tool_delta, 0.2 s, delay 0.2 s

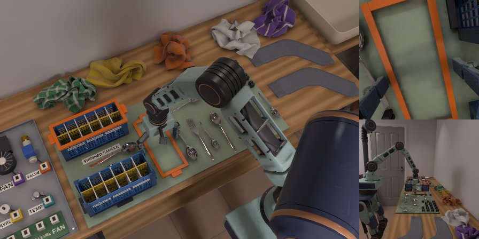R -48 1269 656, 0 100 0, -88 0 -48, 124. Base. Camera 2134, 2 86 51, 100 -2 0

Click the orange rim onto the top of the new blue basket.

R501500500500500500460 B500500500
